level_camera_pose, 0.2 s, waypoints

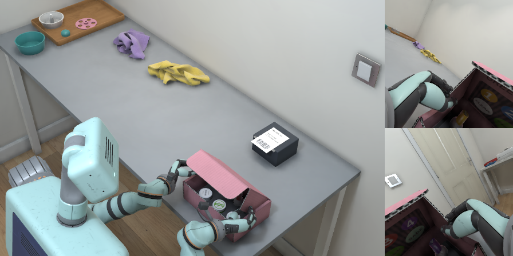R 159 1203 987, 39 22 89, 92 0 -40, 0, tips 12 33 104, 18 46 106, 3 46 105. L 17 1204 1157, 95 22 23, 24 0 -97, 1, tips 13 -32 104, 19 -45 105, 3 -45 105. Base. Camera 2070, 0 67 75, 100 0 0
R540801497539522589592500460000t500500500i500500500m500500500 L504801539595522523524500403001t500500500i500500500m500500500 B500500500

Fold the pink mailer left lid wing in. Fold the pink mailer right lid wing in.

R540801497538523590592500461000t499500500i500500501m501500500 L505802539595523522522500403000t502488496i499508497m500506497
